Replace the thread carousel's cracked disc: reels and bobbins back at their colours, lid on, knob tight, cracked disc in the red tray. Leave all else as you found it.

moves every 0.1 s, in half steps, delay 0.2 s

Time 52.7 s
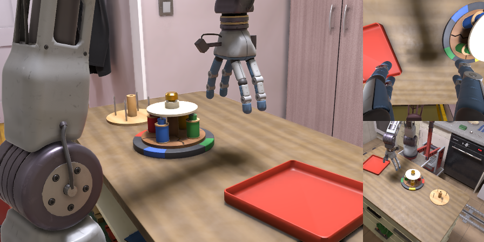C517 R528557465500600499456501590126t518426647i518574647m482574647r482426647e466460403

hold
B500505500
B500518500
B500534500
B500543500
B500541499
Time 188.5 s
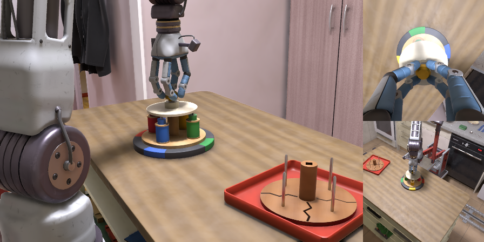C517 R493560498500600500439500421010t518487647i518512647m482514647r482486647e451459423

Ri500478488r500524488
R500496500503504499500t499511495i500482491m500483492r500519491
R500496500502526501500t499509496i500485493m500486494r500516493
R500496500500554500500t499507497i500486494m500487495r500515494
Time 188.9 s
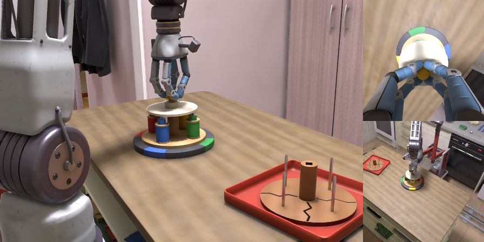C517 R493561498500600500438500421000t519493645i518507645m482508644r482491645e451459423

R500496500500580500500t499506497i500488495m500489495r500513494
R500498500500600500500t499505498i500490496m500490496r500512495
R500498500499610502500t499504499i500492497m500492497r500510496
R501498498499612502500t499503499i500493497m500493497r500508497
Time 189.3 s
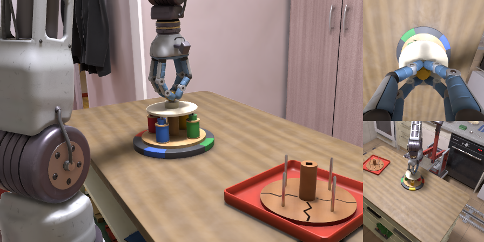C517 R493561498500600501409500458000t520493645i518507645m482509645r482491646e450459422

R501498498500610500500i500494498m500494498
R501498498500610500500t499502499i500496498m500496498r500506498
R501498498499612502500t499501500i500497499m500497499r500504499
R501498498499612502500t499500500i500498499m500498499r500503499
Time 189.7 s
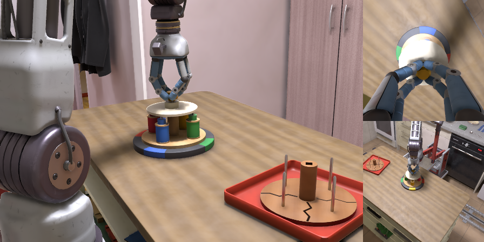C517 R493560498500600500408500538000t520492645i518508646m482510646r482490646e450459422

R500500500500612500500t499500500i500498499r500502499
R500500500502612501500t499500500i500499499m500498499
R501498498501612503500i500498500m500498500
R501498498499610502500t499500500m500499500r500502500
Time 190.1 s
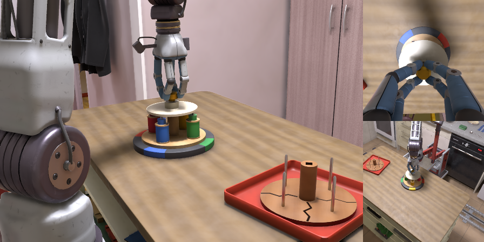C517 R493560498501600500467500594002t519491646i518509646m482511646r482490646e450459423

R500500500499610502500r500501500
R500500500500612500500
R501500498500612500500
R501500498502612501500
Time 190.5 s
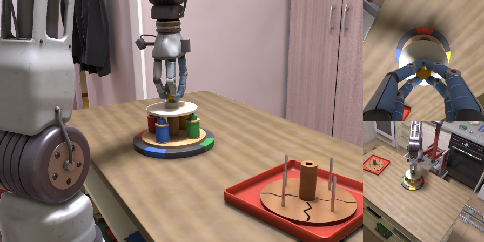C517 R493560498500600500547500588003t519490646i518510647m482511646r482490647e451459423

R501500498502612501500m500499500
R498500499499610502500
R498500499499610502500
R501500498502612501500
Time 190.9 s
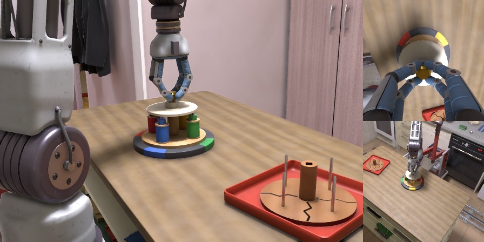C517 R493560498500600500597500524003t519490646i518509647m482511646r482490647e450459422

R501500498502612501500
R498500499499612502500t499501500i500499500
R498500499499612502500
R498500499500610500500
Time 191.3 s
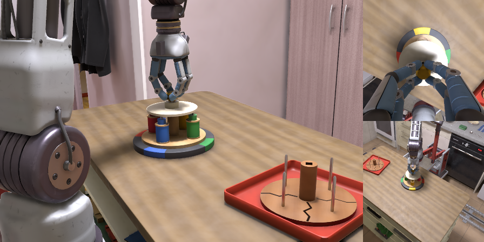C517 R493560498500600500583500444004t519490647i518509647m482511646r482490647e450459422

R498500499500610500500i500499499
R500500500502610501500
R500500500502598501500
R500500500500582500500
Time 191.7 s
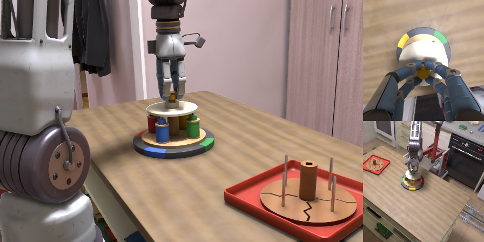C517 R493561498500600500515500401004t519490647i518509647m482511646r482490647e450459423

R500500500499550502500t499499500i500501500m500501500r500499500
R500500500500520500500t499494500i500506500m500506500r500495500
R500500500500504500500t500491500i500510500m500509500r500491500
Rt500491500i500510500m500509500r500491500
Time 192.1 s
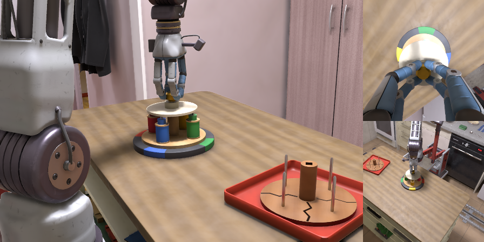C517 R493561498500600500466500406005t519489647i518510646m482511646r482489647e451459423

Ri500508500m500506500r500492499
Ri500503500r500497500
Rm500501500
hold
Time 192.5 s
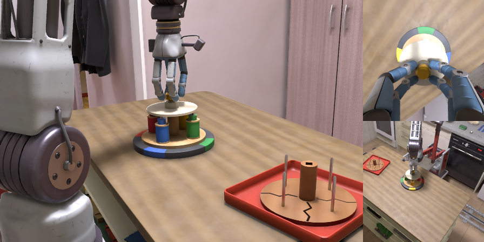C517 R493561498500600500465500406025t519479647i518521646m482520646r482479646e451459423

hold
R500502500
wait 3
R500500500500470500500
R500500500500436500500
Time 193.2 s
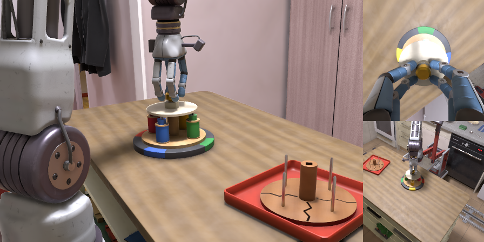C517 R493561498500600500465500406026t519479647i518521646m482521646r482479647e451459423

R500500500501412498500
R500500500501398498500
R500500500498390499500t500501500
R500500500498388499500
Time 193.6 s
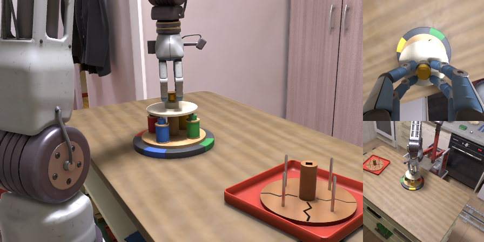C517 R493561498500600501515501401026t519479647i518521646m482521646r482479647e451459423

R500500500501390498500
R500500500501390498500
R500500500500388500500
R500500500500388500500
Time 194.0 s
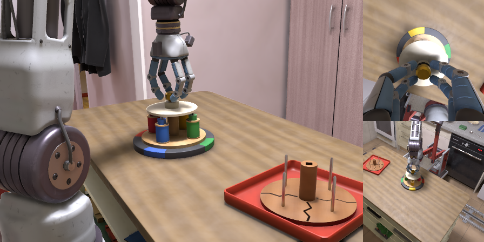C517 R493561498500600500583500445025t519480647i518521646m482521646r482479647e451459423

R501500498500390500500
R500500500499390497500
R500500500499388497500
R500498500500388500500
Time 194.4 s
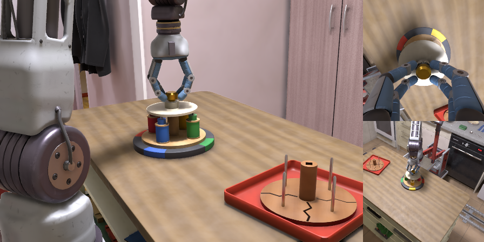C517 R493561498500600500597500524025t519480647i518521646m482521646r482479647e451459423

R500500500500390500500
R500500500500390500500
R500500500498388499500
R500500500499388497500
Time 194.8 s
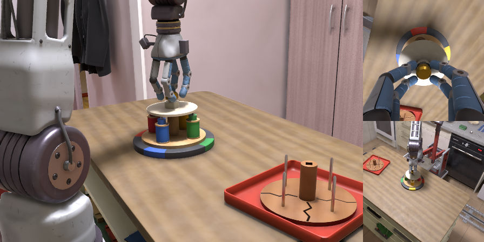C517 R493561498500600500547500588025t519480647i518521646m482521646r482479647e451459423

R500500500501390498500
R500500500500390500500
R500500500500388500500
R500500500500388500500
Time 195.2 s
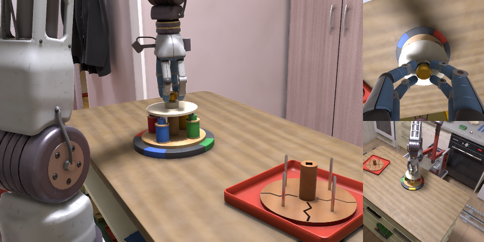C517 R493561498500600500466500594025t519480647i518521646m482521646r482479647e450459422

R500500500499390497500
R500500500499390497500
R500498500500388500500
R500500500500388500500
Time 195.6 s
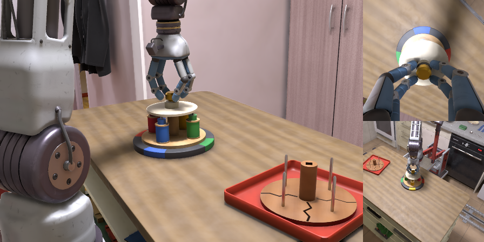C517 R493561498500600500408500538025t519480647i518521646m482521646r482479647e451459423

R500500500501390498500
R500500500501392498500t500503500i500499500m500499500r500502500
R500500500499404497500t500506500i500495500m500495500r500505500
R500500500498424499500t500506500r500505500
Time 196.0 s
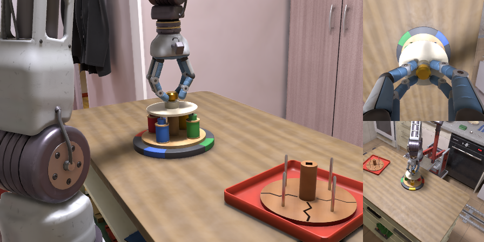C517 R493561498500600501410500457025t519480647i518521646m482521646r482479647e450459422

R500500500500456500500t500506500i500495500m500495500r500505500
R500500500t500506500i500495500m500495500r500505500
Rt500506500i500495500m500495500r500505500
Rt500501499i500495500m500495500r500506500
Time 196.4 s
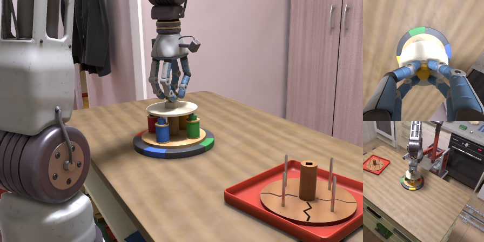C517 R493561498500600500438500421012t519488647i518515646m482516646r482485647e451459423

Ri500498500m500495500r500500499
Rt500506497i500495498m500495498r500506497
R500500500500506500500t500513496i500488495m500489495r500514494
R500500500500530500500t500515494i500484493m500485493r500519492
R500500500500560500500
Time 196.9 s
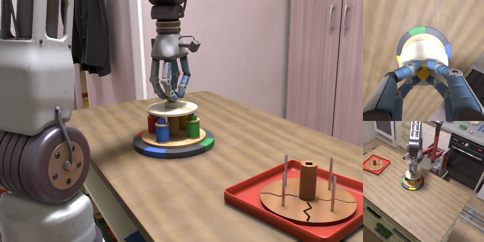C517 R493561498500600500438500421008t519489647i518512647m482512647r482486647e450459422

R498500499499586502500t499513494i500483492m500483492r500518492
R500498500499602502500t499509496i500486494m500485493r500516493
R500498500500610500500i500487494
R500498500500612500500t498509496i500485493m500483492r500518492
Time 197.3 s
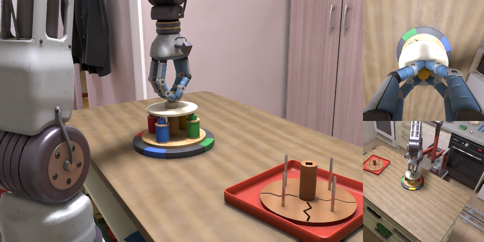C517 R493561498500600500412500452000t520495645i518509646m482511646r482489646e451459423

R500498500502612501500t498511494i500482491m500481490r500520490
R500498500500610500500t498512493i500480490m500479489r500522489
R500498500499610502500
R500498500499612502500
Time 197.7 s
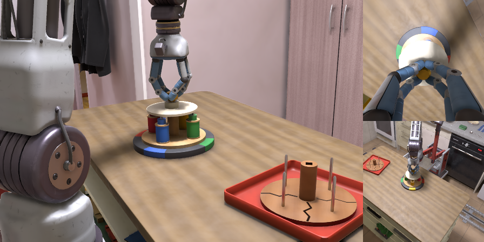C517 R493561498500600500406500533000t520496645i518509646m482511646r482489646e450459422

R503498499500612500500
R501498498500612500500
R501498498501612503500
R501498498501610503500
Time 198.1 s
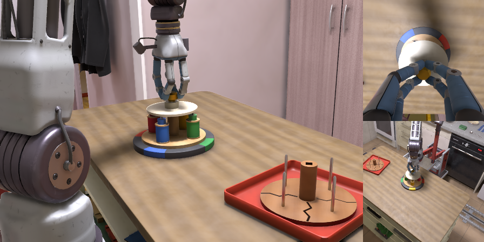C517 R493561498500600500460500592000t520496645i518509646m482511646r482489646e450459423

R501498498499610502500
R501498498499612502500
R501498498501612503500
R501498498502612501500
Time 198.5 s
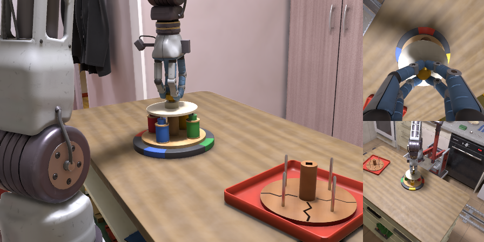C517 R493561498500600500541500591000t520496645i518509646m482511646r482490646e451459423

R499498497500612500500
R499498497499612502500
R499498497501610503500
R499498497502610501500
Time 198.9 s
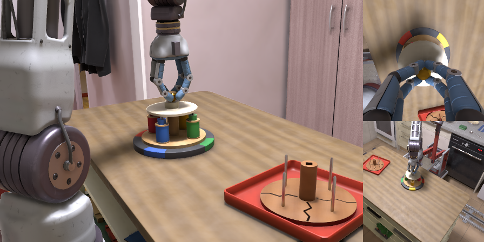C517 R493561498501600500595499530000t520496645i518509646m482511646r482490646e451459423

R499498497502612501500
R499498497501612503500
R498498499501612503500
R498498499500612500500
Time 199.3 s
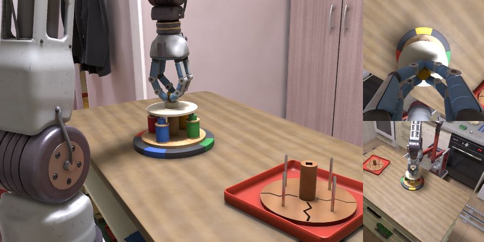C517 R493561498500600500587500450000t520496645i518509646m482510646r482489646e451459423

R498498499500612500500
R498498499500608500500
R498498499500594500500
R500498500500576500500
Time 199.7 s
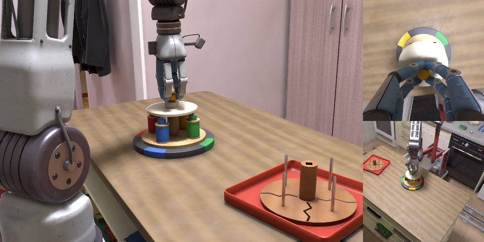C517 R493561498500600500521500402000t520496644i518509646m482510646r482489646e451459423

R500498500500544500500
R500498500500516500500t498509496i500484492m500483492r500519491
Rt498507497i500488494m500486493r500515493
hold
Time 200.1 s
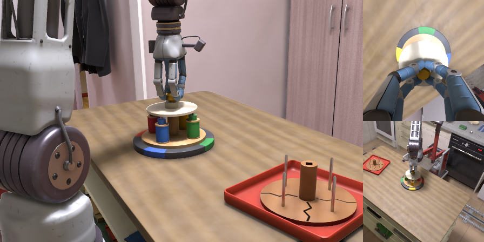C517 R493561498500600500466500406000t520497644i518509645m482510646r482489646e451459423

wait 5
Rt499505497i500489494m500488494r500513494
Rt499496500i500498498m500496498r500504498
Rt499487501i500508500m500506500r500494500
Rt499485502i500511502m500509501r500491501
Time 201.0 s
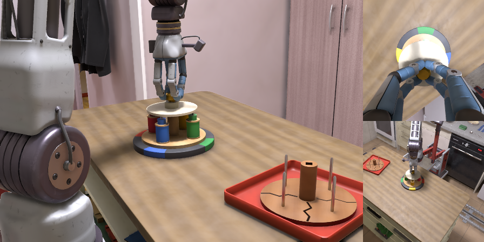C517 R493561498500600500465500406000t520496645i518509646m482511646r482489646e451459423

Rt498485502i500512502m500510501r500491501
R500498500t499492501i500506501m500506501r500494500
Rt499498500m500502500r500498500
Rt500501500
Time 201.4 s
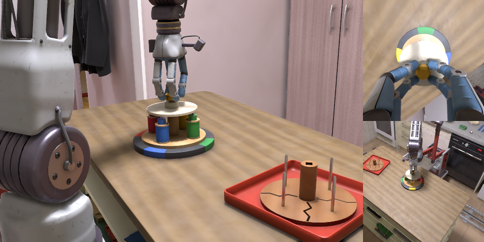C517 R493561498500600500465500406022t519481647i518519647m482519646r482481647e451459423

R500500500500484500500
R500500500500454500500t500501500
R500500500501424498500
R500502500501404498500
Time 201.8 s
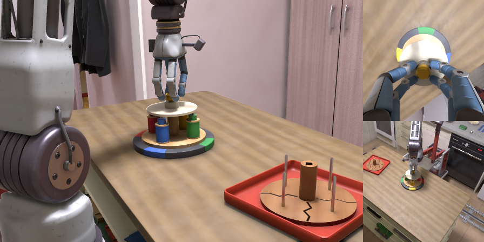C517 R493561498500600500470500405026t518479647i518521647m482521646r482479647e451459423

R498500499500394500500
R500500500498390499500
R500500500501388498500
R500500500500388500500
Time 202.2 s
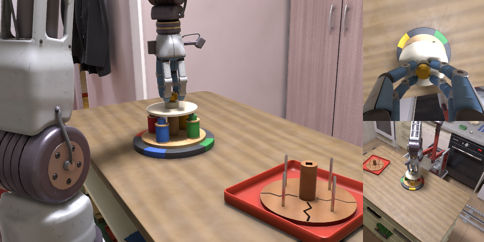C517 R493561498500600500535500406026t518479647i518521647m482521646r482479647e451459423

R500500500500390500500
R500502500501390498500
R500500500501388498500
R500500500498388499500
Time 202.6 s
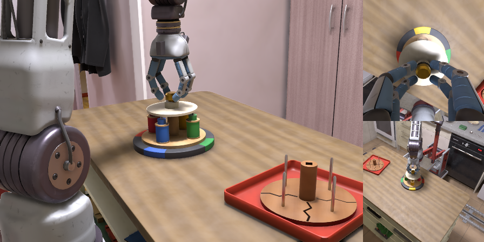C517 R493561498500600500593500463026t518479647i518521647m482521646r482479647e451459423

R500500500498390499500
R500500500501390498500
R500500500501388498500
R500500500498388499500
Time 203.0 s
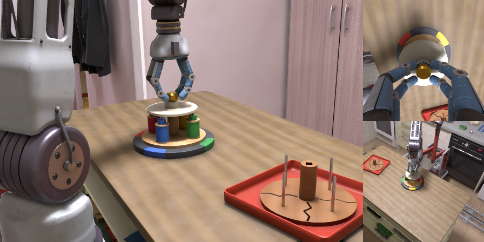C517 R493561498500600500590500544026t518479647i518521647m482521646r482479647e451459423

R500500500498390499500
R500500500500390500500
R500500500500388500500
R500500500500388500500
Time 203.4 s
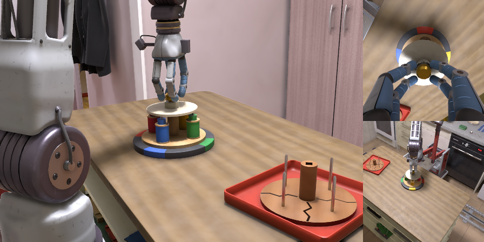C517 R493561498500600500527500596026t518479647i518521647m482521646r482479647e451459423

R500500500501398498500t500504500i500496500m500497500r500504500
R500500500501412498500t500505500i500495500m500495500r500505500
R500500500498440499500t500505500i500495500r500505500
R500500500498472499500t500505500i500494500m500495500r500505500
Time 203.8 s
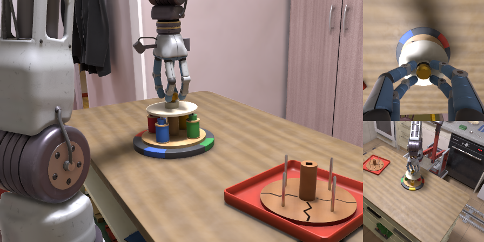C517 R493561498500600501449499586024t518480647i518520647m482520646r482480647e451459422

Rt500505500i500495500m500495500r500505500
Rt500505500i500494500m500495500r500505500
Rt500505500i500494500m500495500r500501500
Rt500506499i500493499m500494499
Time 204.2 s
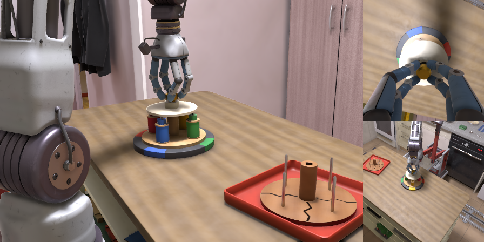C517 R493561498500600500427500569011t518487647i518514647m482515647r482485647e450459423

Rt500506499i500493499m500493499r500500499
Rt500506499i500493499m500493499
Rm500493499
Rt500503499i500496498r500502499
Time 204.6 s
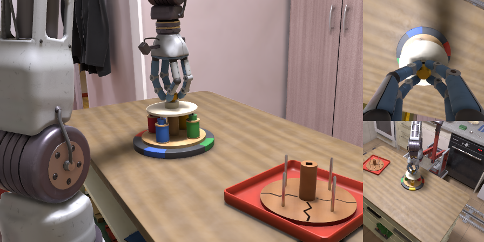C517 R493561498500600500427500569004t519491647i518510648m482513648r482485647e450459423

Rt499508496i500488494m500488494r500510496
Rt499514493i500480489m500480490r500519492
Rt499518491i500474486m500474486r500524489
R500498500500516500500
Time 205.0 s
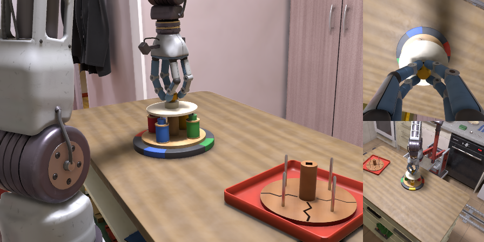C517 R493561498500600500427500569001t519492647i518509648m482511648r482486646e450459423

R500498500500544500500
R501498498500572500500
R501498498499594502500
R501498498501608503500
